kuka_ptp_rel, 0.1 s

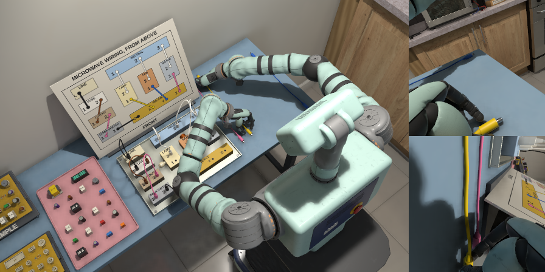R joints 79 34 -80 60 100 -17 -71, 709 -52 14, 76 0 -65, -1 100 0, 2, tips 13 28 104, 14 48 106, 6 37 57. L joints 58 19 -44 85 117 -98 9, 404 -54 17, -43 -1 -90, -2 100 0, 12, tips 13 -22 104, 13 -56 105, 5 -37 62. Torso joints 232. Base. Camera -123 426 1289, 42 -23 -88, -58 -81 -6

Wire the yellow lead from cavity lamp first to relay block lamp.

R: PTP_REL {A1 2.99, A2 2.10, A3 -3.28, A4 3.26, A5 -2.37, A6 0.93, A7 5.75}
R: GRIP(0.6)
L: PTP_REL {A1 -0.04, A2 0.11, A3 0.00, A4 0.19, A5 0.04, A6 -0.01, A7 0.08}
L: GRIP(12.0)
